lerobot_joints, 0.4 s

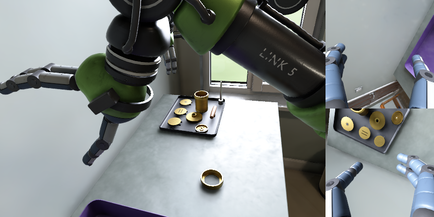R joints -1 42 52 -35 -74 -116, 744 -259 285, 0 0 -100, -52 85 0, 67, tips 0 -43 145, 12 42 146, -12 42 146. L joints 11 17 110 0 -104 0, 683 345 437, 87 18 -46, -45 -9 -89, 126, tips 0 75 145, 12 -74 147, -12 -74 147. Torso joints 838. Base. Camera 428 523 598, 37 -78 -51, -93 -36 -12
{"right_j1.pos": -1.5, "right_j2.pos": 41.5, "right_j3.pos": 52.5, "right_j4.pos": -35.2, "right_j5.pos": -74.2, "right_j6.pos": -116.3, "right_grip.pos": 53, "right_thumb_x.pos": 0.0, "right_thumb_y.pos": -42.8, "right_thumb_z.pos": 145.2, "right_index_x.pos": 11.5, "right_index_y.pos": 41.6, "right_index_z.pos": 146.4, "right_middle_x.pos": -11.5, "right_middle_y.pos": 41.6, "right_middle_z.pos": 146.4, "left_j1.pos": 11.0, "left_j2.pos": 16.8, "left_j3.pos": 109.9, "left_j4.pos": -0.4, "left_j5.pos": -103.6, "left_j6.pos": 0.2, "left_grip.pos": 100, "left_thumb_x.pos": 0.0, "left_thumb_y.pos": 75.2, "left_thumb_z.pos": 145.4, "left_index_x.pos": 11.5, "left_index_y.pos": -74.1, "left_index_z.pos": 146.5, "left_middle_x.pos": -11.5, "left_middle_y.pos": -74.1, "left_middle_z.pos": 146.5, "t1.pos": 837.7, "forward.pos": 0.0, "left.pos": 0.0, "turn_left.pos": 0.0}

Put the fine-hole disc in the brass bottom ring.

{"right_j1.pos": -1.8, "right_j2.pos": 42.0, "right_j3.pos": 51.6, "right_j4.pos": -35.4, "right_j5.pos": -74.1, "right_j6.pos": -115.8, "right_grip.pos": 53, "right_thumb_x.pos": 0.0, "right_thumb_y.pos": -43.4, "right_thumb_z.pos": 145.0, "right_index_x.pos": 11.5, "right_index_y.pos": 41.9, "right_index_z.pos": 146.5, "right_middle_x.pos": -11.5, "right_middle_y.pos": 41.9, "right_middle_z.pos": 146.5, "left_j1.pos": 11.4, "left_j2.pos": 17.0, "left_j3.pos": 109.2, "left_j4.pos": -0.2, "left_j5.pos": -103.2, "left_j6.pos": 0.0, "left_grip.pos": 100, "left_thumb_x.pos": 0.0, "left_thumb_y.pos": 75.2, "left_thumb_z.pos": 145.4, "left_index_x.pos": 11.5, "left_index_y.pos": -74.1, "left_index_z.pos": 146.5, "left_middle_x.pos": -11.5, "left_middle_y.pos": -74.1, "left_middle_z.pos": 146.5, "t1.pos": 837.7, "forward.pos": -0.7, "left.pos": -1.9, "turn_left.pos": -0.1}
